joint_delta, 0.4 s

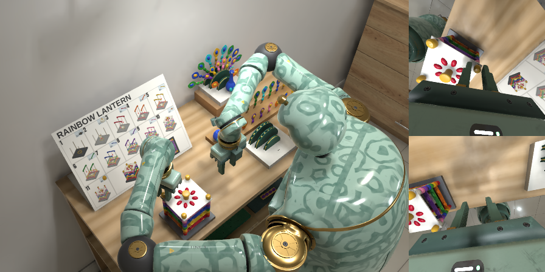R joints 114 20 -95 121 -114 101 -94, 383 -35 131, 0 0 -100, -30 -96 0, 40. L joints 108 39 -90 108 131 -112 18, 495 159 135, -1 0 -100, 100 5 -1, 24. Torso joints 218. Base. Camera 55 659 1166, 33 -56 -76, -86 -51 0

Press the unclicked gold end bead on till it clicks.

L529498500494535484505500 B500500500
